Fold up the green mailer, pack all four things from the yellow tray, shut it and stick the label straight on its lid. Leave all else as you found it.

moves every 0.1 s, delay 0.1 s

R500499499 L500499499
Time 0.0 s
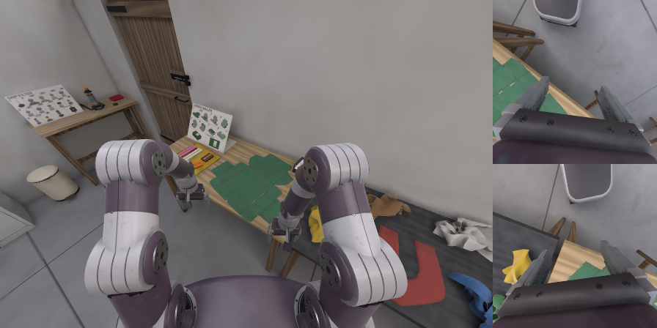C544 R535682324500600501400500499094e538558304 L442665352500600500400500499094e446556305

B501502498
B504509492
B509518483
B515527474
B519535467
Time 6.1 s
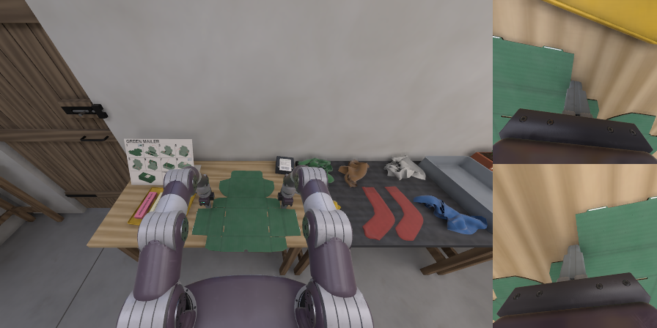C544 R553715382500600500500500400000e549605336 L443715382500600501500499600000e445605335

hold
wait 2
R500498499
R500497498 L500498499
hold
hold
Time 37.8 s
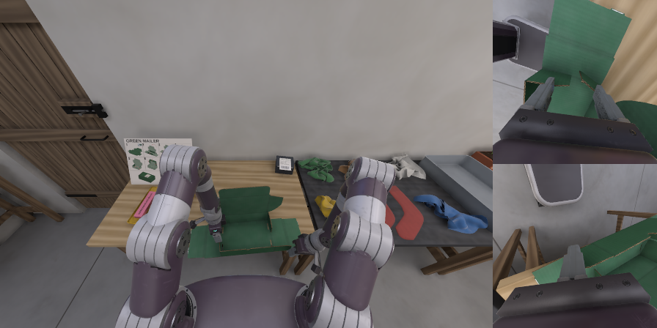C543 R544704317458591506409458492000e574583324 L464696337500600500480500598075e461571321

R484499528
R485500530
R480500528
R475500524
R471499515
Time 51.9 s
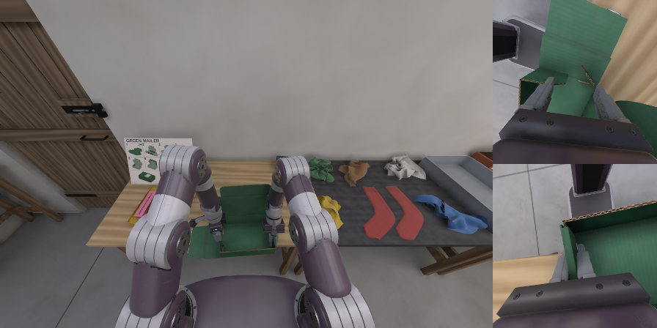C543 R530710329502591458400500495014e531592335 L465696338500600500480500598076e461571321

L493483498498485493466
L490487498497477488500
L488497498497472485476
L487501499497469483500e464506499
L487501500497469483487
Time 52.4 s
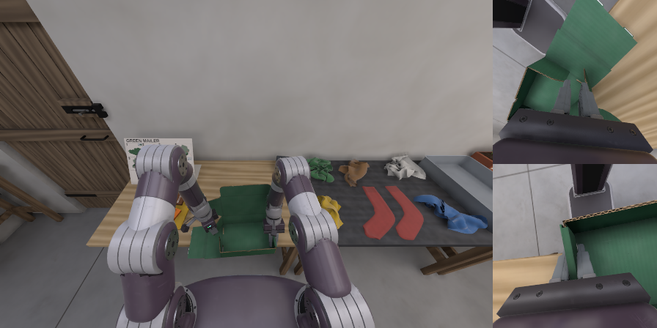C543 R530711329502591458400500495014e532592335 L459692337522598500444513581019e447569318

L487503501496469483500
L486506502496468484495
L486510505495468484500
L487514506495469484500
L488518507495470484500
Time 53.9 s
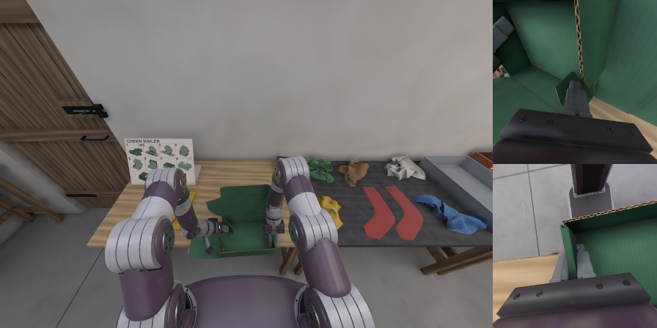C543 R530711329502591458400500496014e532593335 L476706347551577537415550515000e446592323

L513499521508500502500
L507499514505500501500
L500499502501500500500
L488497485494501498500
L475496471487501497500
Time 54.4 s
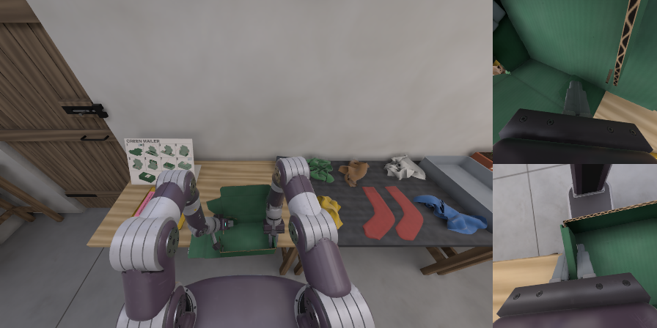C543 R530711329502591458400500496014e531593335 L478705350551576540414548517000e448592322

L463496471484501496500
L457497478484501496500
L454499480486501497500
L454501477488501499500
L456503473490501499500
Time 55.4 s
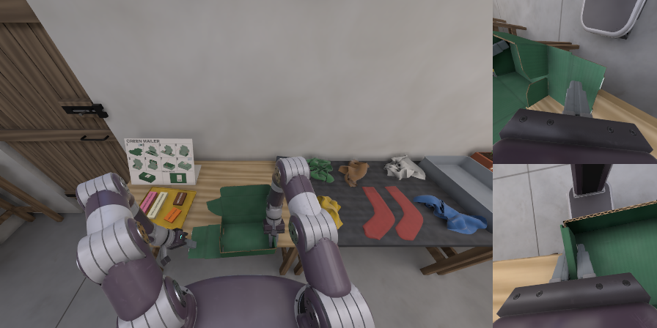C543 R530711329502591458400500495014e532593335 L433707322558581508419558497000e404590312

L463520478
L469529485497500501500
L482522492
hold
hold
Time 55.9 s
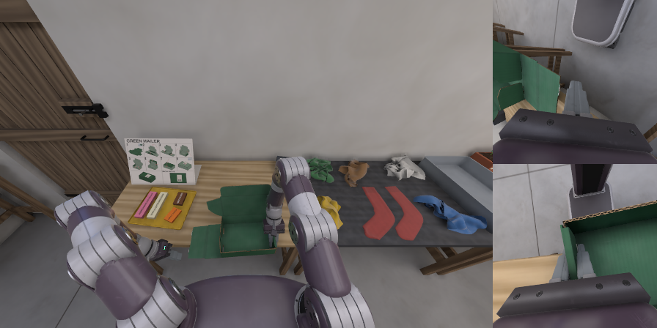C543 R530711329502591458400500496014e532593335 L421716316558581505419558494000e394600307

L501499500
L501502500
L505511502
L512520503500501500500
L521516503
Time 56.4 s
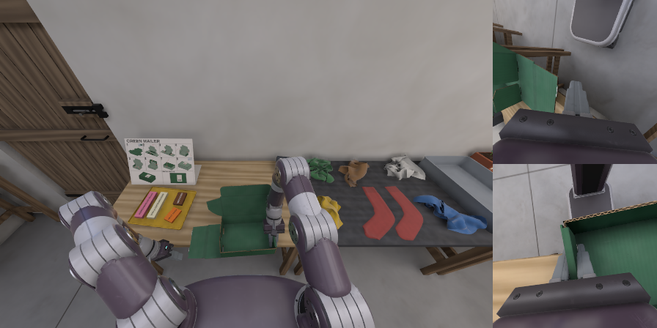C543 R530711329502590458400500496014e532593335 L423720317558582504419558495000e395604309

L526504502
L522490501
L514479500
L509468500
Re499511503 L512461500e510463500
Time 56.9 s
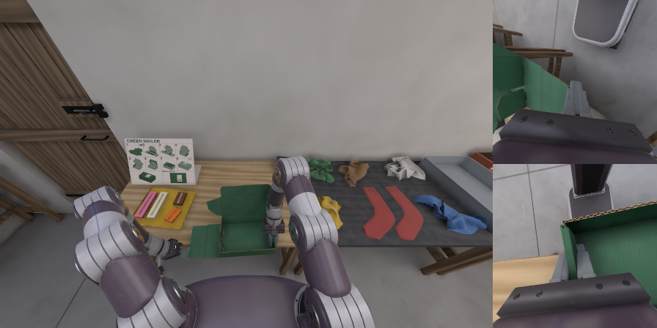C543 R531711329502590457400500496014e533593335 L431714317557582504418557495000e401597312

L518457502
L522457505499500500514
L523462506499500503500
L523469505499500506530
L525476505500501508500
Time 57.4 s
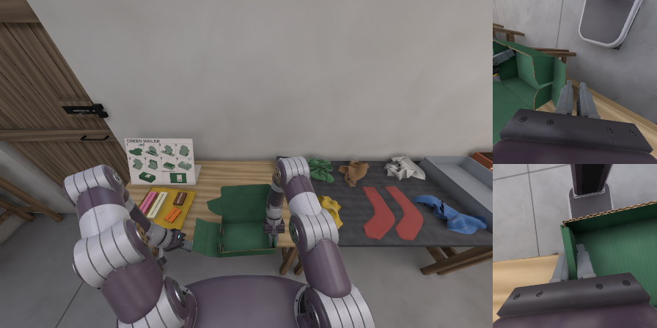C543 R530711329502590457400500496014e532593335 L440695319552585503415553494030e414576311

L528482506500501508515
L527488506499500507500
L524491505499500505515
L520492504
L518492502500500500508
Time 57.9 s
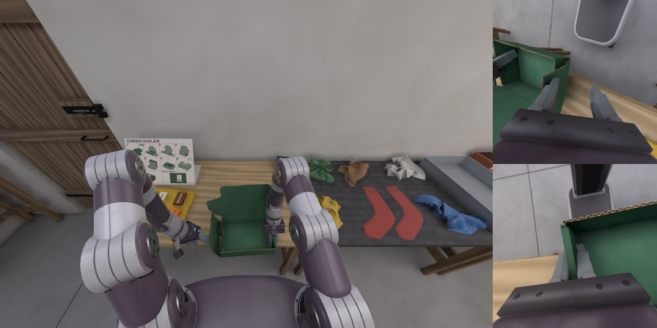C543 R530711329502590457400500496014e532593335 L452688322542591502410542494060e431567312

L516493501
L515493501
L510496500
L504498500
hold
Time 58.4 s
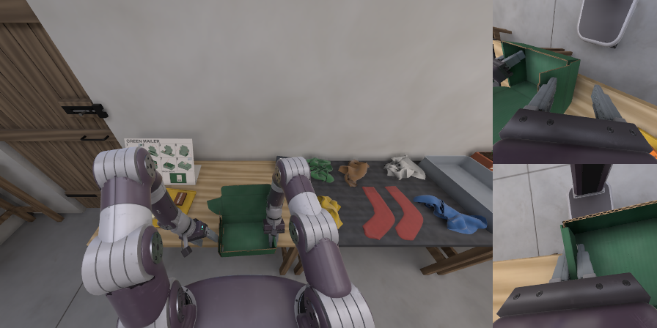C543 R530711329502590457400500496014e532593335 L458686323543590502410543494067e436565311

hold
hold
hold
L501500500
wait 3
L513502501501500497503
L524505503501500494500
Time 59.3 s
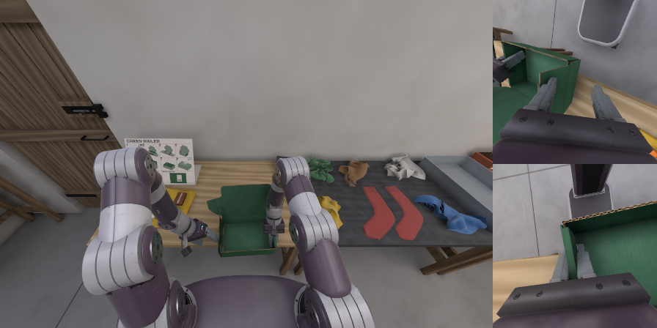C543 R530711329502590457400500496014e532593335 L459686323543590502410543494067e436566311

L528509503501500492500
L527513502500500491500
L525517501498500486500
L523519501495500485493
L515517501491500498500
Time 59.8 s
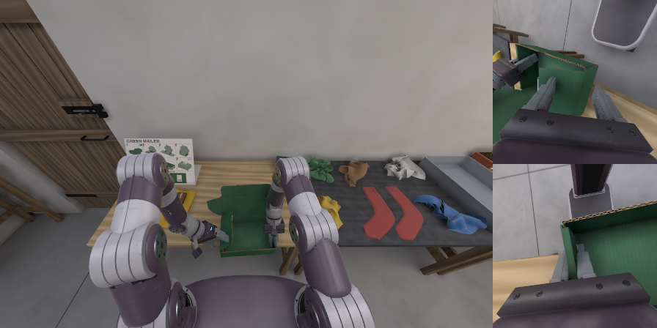C543 R530711329502590457400500495014e532593335 L472693324559581501420559493070e438579320

L507515500488502515487
L503512499488504526500
L503512499489505530492
L501510500491505529500
L501509502493506525500
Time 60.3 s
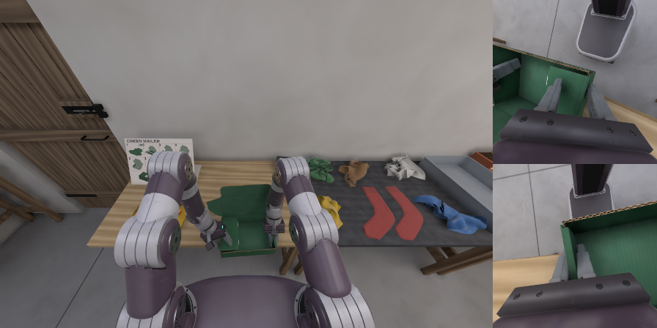C543 R530711329502590457400500495014e532593335 L474699323529594481404527488048e458576325

L500508502495506521500
L500505502498503512500
L500502501500501504500
hold
hold
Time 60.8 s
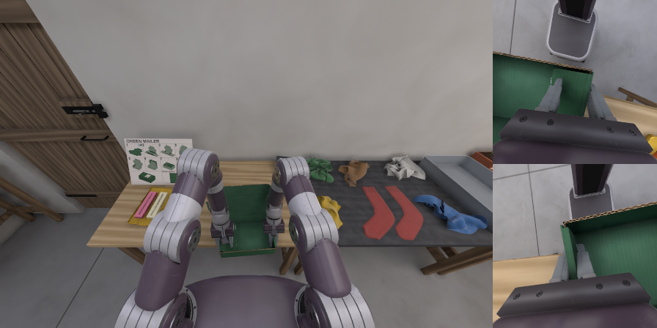C543 R530711329502590457400500495014e531593335 L474702324504596474400503493047e468578326

R500501495495500500518 L499505501495503509503
R500497495 L497510502491505517505
R500496496 L495517502492505516500
L494522501493503509488
L493518499494502504500
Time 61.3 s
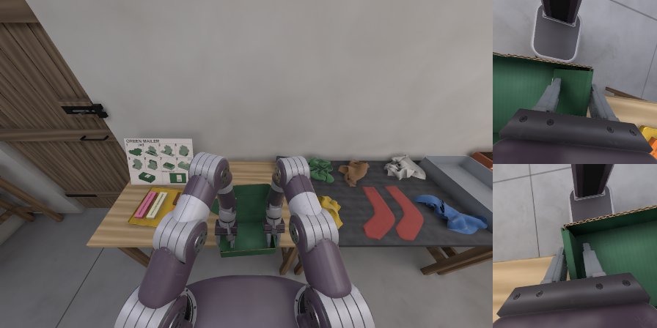C544 R530710328502589455400500495032e531592335 L472705324485592464401484499053e474587328

L492511499495502502485
L494506498496500498500
L494506497495498495490
L494506496495495491490
L495505495495493488490
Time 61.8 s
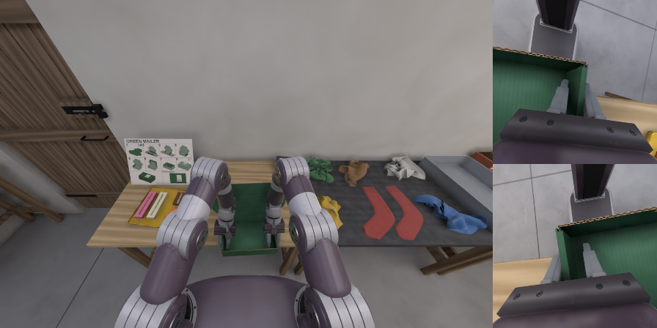C543 R530710328502589454400500495032e531593335 L470708325492590456400490499023e468590332

L496503495497495491490
L497501496499499497492
L498501497499500501493
L498501497499500501493
L499501497499500501493
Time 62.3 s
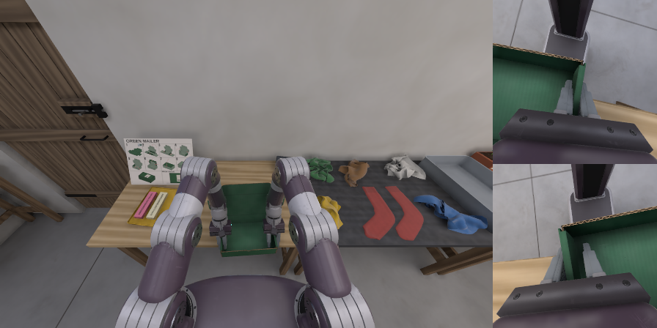C544 R530710328502589454400500495032e531593335 L470709324504589454400501493013e464590332

L499501497499500501493
hold
L499501498499500501508
L499503498
L499506498
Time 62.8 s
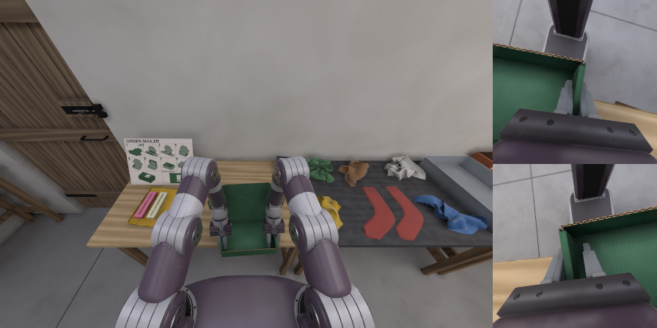C544 R530710328502589454400500495032e531593335 L470709324503588453400500494014e464591332

L499510498500499500500
L499513498500499500508
R500501499 L499513498
L499512497
L499513497
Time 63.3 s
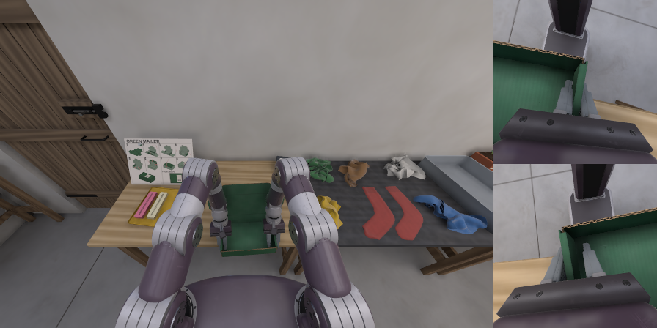C543 R530710328502589454400500495032e531593336 L470712325503590456400500494014e464592334

L499513496
hold
hold
L499507494
L499505494
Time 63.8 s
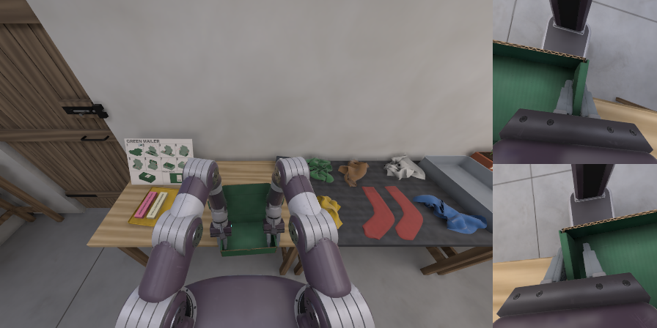C543 R530710328502589454400500495032e531593336 L470712326503591459400500494014e464592334

L499504494
hold
hold
R502501504499500500496 L499502494
R502502509499499500500 L498500496
R494502514 L490500504494501500500
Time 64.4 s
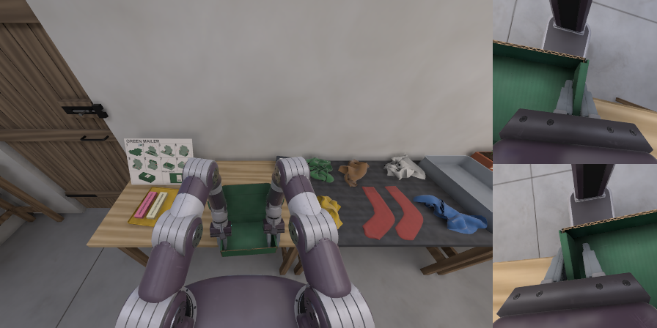C543 R530710329503589454400500494028e532593335 L470712325503590457400500493014e464592334

R484502517498501500500 L481501514495503500500
R478502519498503500500 L476503520
R477502519498503500500 L475503521496504500500
R478502519498503500500 L475503521
R478502519498503500500 L476503521496504500500
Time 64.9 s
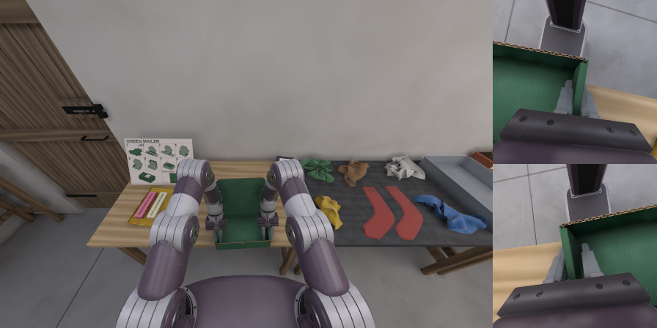C543 R522710338502589455400500497028e526597336 L461711335502590456400500496014e456595336

R478503519498503500500 L476503521
R479502517498503500503 L477503519496503500516
R487502510 L484503511
hold
R500502499 L498503498
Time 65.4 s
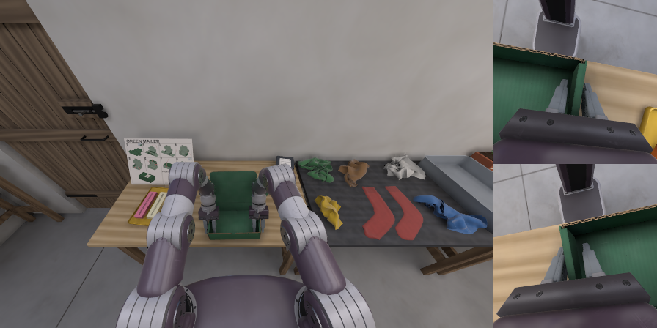C543 R513710346500589455400501501031e523601336 L452711345500590455400500500030e451599337

R500500499499500501500 L499501498498500500500
R500490499505500501500 L500491500504500500500
R500479500512500500503 L501478502511500500504
R500469497516500500500 L502467500515500500500
R501465493517500500506 L501464496517500500508
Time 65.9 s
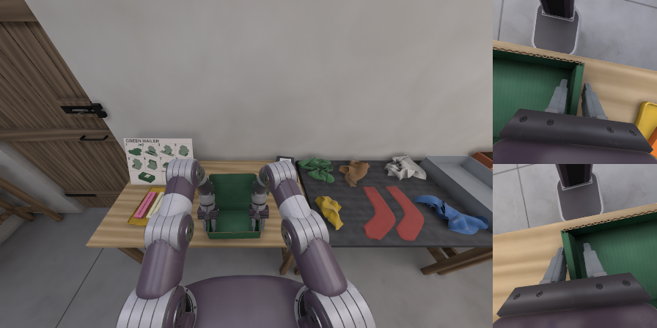C544 R513705345500594465400500501034e523588330 L452706344500594466400500501034e452586331

R501461491517500500500 L501462492517500500500
R501462490516500500500 L500462490516500499500
R500475493510500500500 L500475492510500500500
L500490496503500500500
R500500500
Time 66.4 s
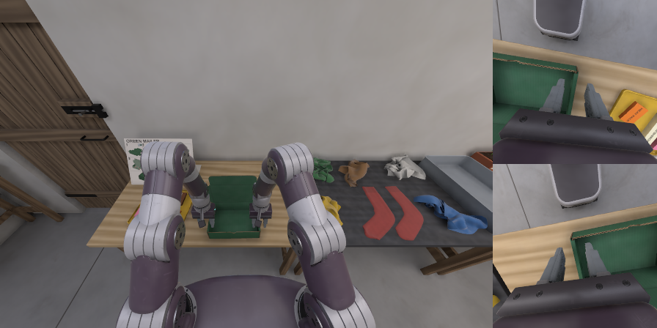C543 R513688343500600490400500501040e523569320 L452690343500600491400500501040e451568322

hold
hold
hold
R501499496 L500499497
R501499497 L500499497
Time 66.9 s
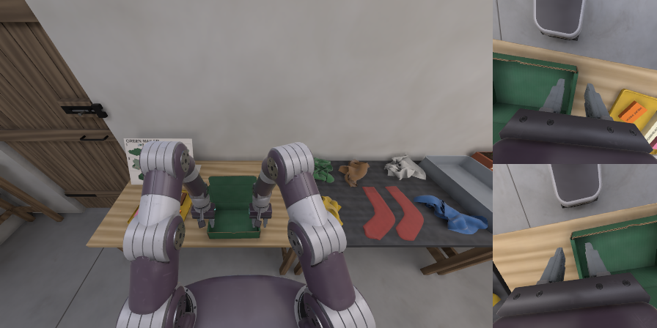C544 R513689342500599489400500501040e523569320 L452690342500599490400501501040e451568321

hold
hold
R509494495501500500500 L490495502502500500500
R520490488503500500500 L477492505504501500509
R536490479504497500500 L460494512507503500500
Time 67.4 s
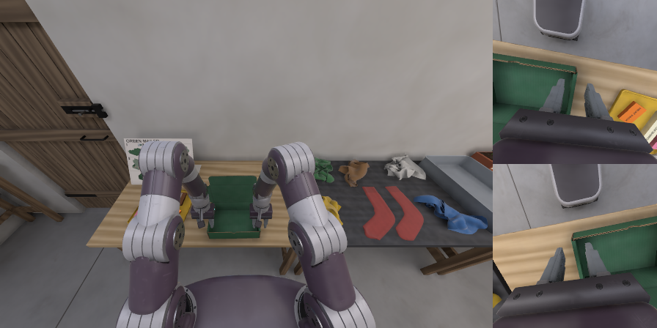C544 R515687341500600490400500501040e525566317 L449689342501600491400501501040e448566319

R548494472505493500500 L446499520508504500529
R555496469505490500500 L441502529505505500500
R557497469504488500500 L444504537503507501517
R557497468503486500500e542492485 L455504548501507501500e483513507
R556496467502486500500e544494478 L467503554501507501500e484532519
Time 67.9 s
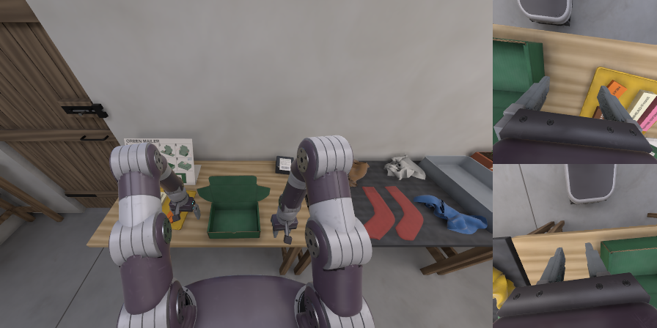C544 R541685327500600499401500485040e545559312 L423689357501600500401501510094e431573322

R556496466501485500500e544496472 L481502550500505501500e493521511
R556495466500483500500e543496468 L492502540501503501500e499527516
R556494466499482500500e542497465 L498501523
R556493466499480500500e540496464 L500500509
R555492466500477500500e537495464
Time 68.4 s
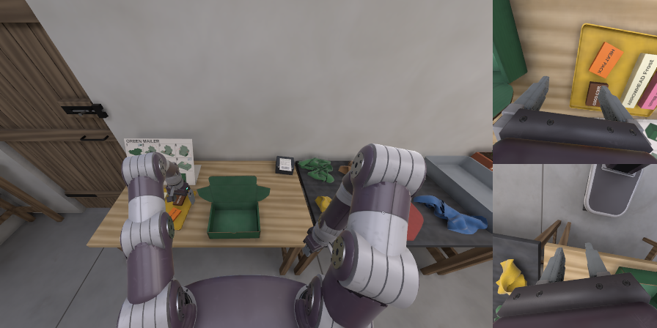C544 R570683308500600500410500457040e568557297 L415690377501600499401501517094e429584328

R553491467500476500500e532496464 L501499500
R545492472500479500500e523497468
R533494477500484500500e515498477 L500500499
R518496486500492499500e507498486
R507498494e502500496
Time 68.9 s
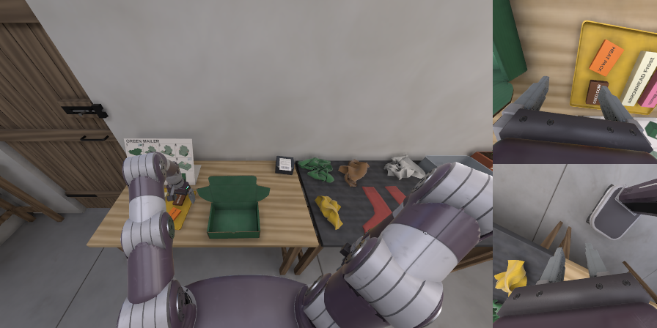C544 R592680294499600501429500429040e579556284 L415690377501600500401501517094e429584329

R501500498499499499500e500501501
hold
hold
hold
hold
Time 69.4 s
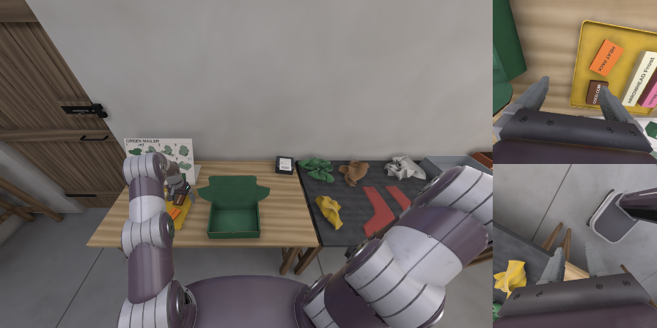C544 R593680294500600500430500428040e579556284 L415690377501600500401501517094e429584328

L500499500
R500499500 L499500501
hold
hold
L500499499
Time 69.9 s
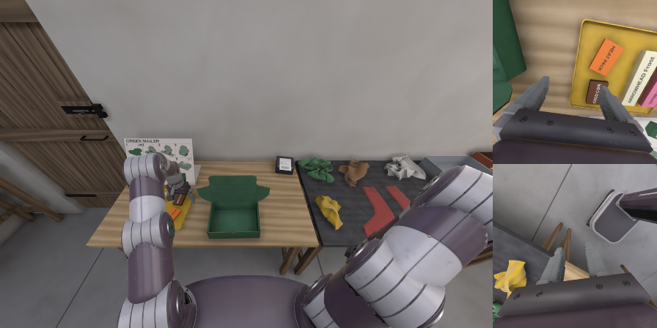C544 R593680294500600500430500428040e579555284 L415690378501600500401501517094e429585329

hold
B503503500
B512512500
B523524500
R496499503 B532532500
B534534500
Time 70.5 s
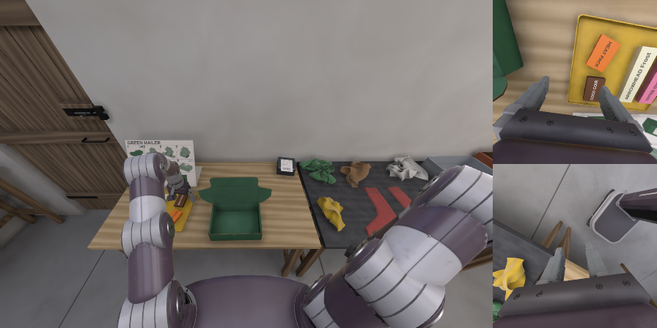C543 R592680295500600501430500428040e574555288 L414689379500600501401500517094e425585332

B531530500
R502500498 B521521500
hold
hold
hold
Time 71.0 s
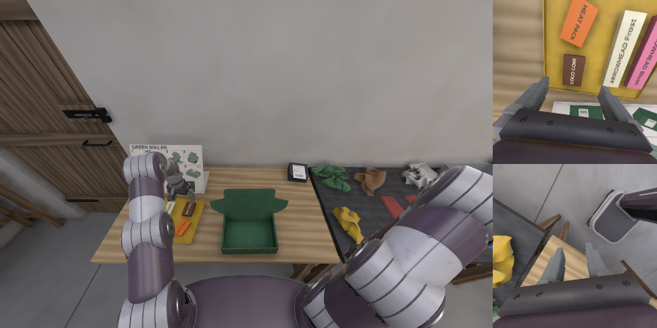C544 R594680293501600500430500428040e581555282 L416691376501600500401501517094e431584326

hold
hold
hold
hold
hold
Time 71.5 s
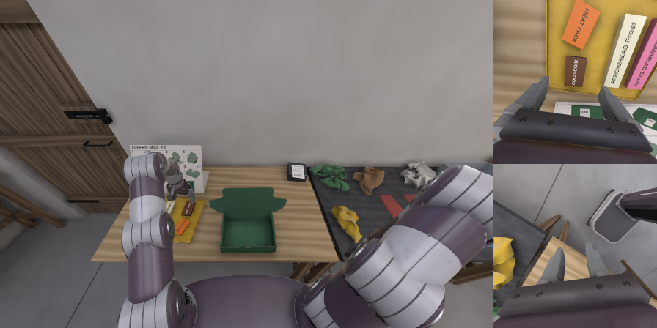C544 R593680294500600500430500428040e579556283 L415690377501600500401501517094e429585328

hold
hold
L500516500500498500497
L500531501500496500500
L500539501500495500497
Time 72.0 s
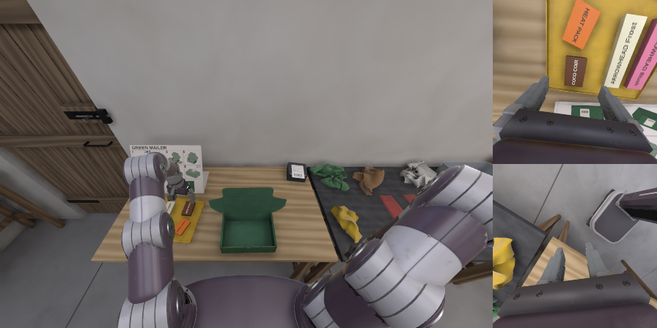C544 R593680294500600500430500428040e579556284 L415695378501600500401501515091e428589331

L500536501500495501500
L501523499500497501497
L501508499501499500500
L500499499501500500497
hold
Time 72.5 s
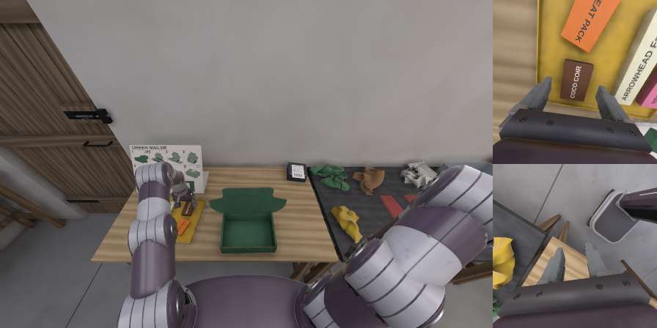C544 R593680294500600500430500428040e579556284 L416707378500600500400500509082e428597333

L500499500500500500497
L499501500
L499504500
L499508500
L500511499
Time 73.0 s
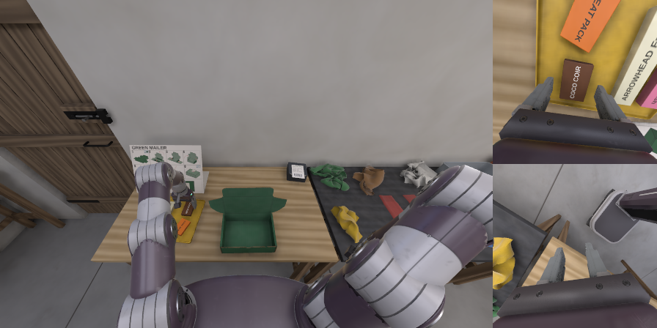C544 R593680294500600500430500428040e579556284 L415708378500600500400500509079e428599334

L500508499
L500503499501500500497
hold
hold
hold
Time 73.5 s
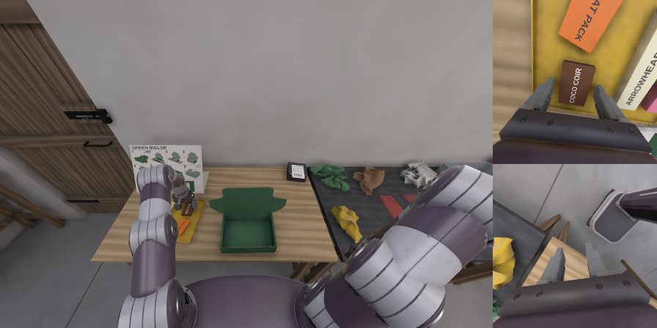C544 R593680294500600500430500428040e579556284 L415711378500600500400500509076e428601334

hold
L500504499
L500508499500500500497
L500506499
L500501500500500500497
L500499499
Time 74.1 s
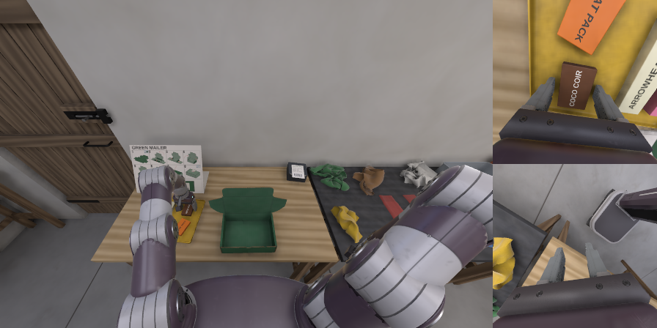C544 R593680294500600500430500428040e579556284 L415713378500600500400500509070e428603334

L500499499500500500497
hold
L500499499500500500497
hold
L500499499500500500497
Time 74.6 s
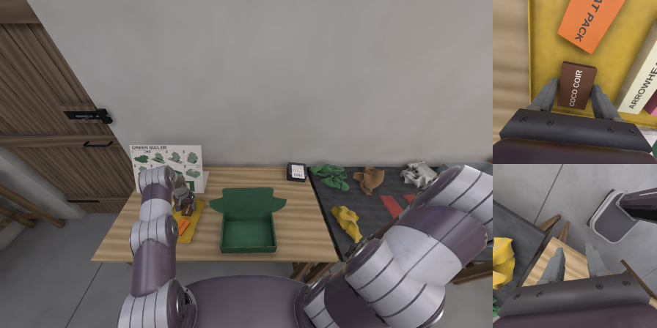C544 R593680294500600500430500428040e579556284 L415713378500600500400500509064e428603334

hold
L500499499500500500497
hold
L500500499500500500497
hold
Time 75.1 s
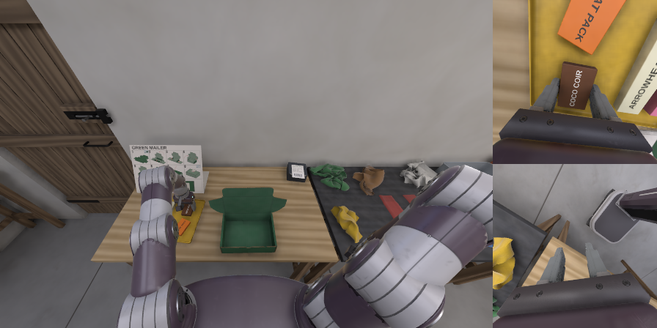C544 R593680294500600500430500428040e579556284 L416713378500600500400500509055e428603334

L499499499501500500497
hold
L500499499500500500500
hold
hold
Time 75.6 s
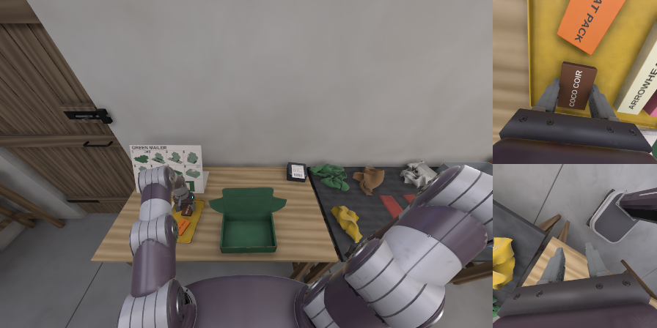C544 R593680294500600500430500428040e579556284 L415713378500600500400500509054e428603334

hold
L500484499
L502470496
L511471480500503500500
L523482460500506500500
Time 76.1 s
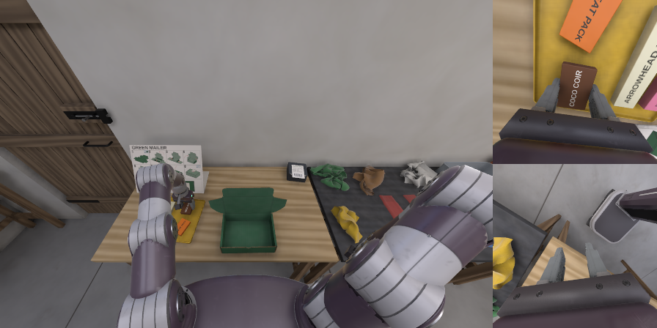C544 R593680294500600500430500428040e579556284 L416706377500600500400500510054e429593332

L532491449500514500500
L538493445499522500500
L541485448499526500500
L542475454499527499500
L545471459499528499500
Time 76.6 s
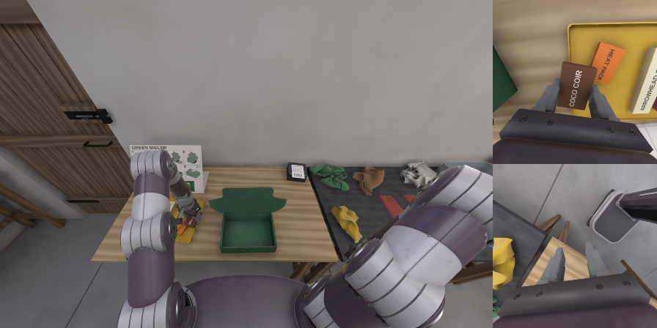C544 R593680294500600500430500428040e579556284 L434699352499600501409499541054e440575325

L549473462499529499500
L555482466499531500500
L560491472499532500500
L565498480499533499500
L567499487499533499500
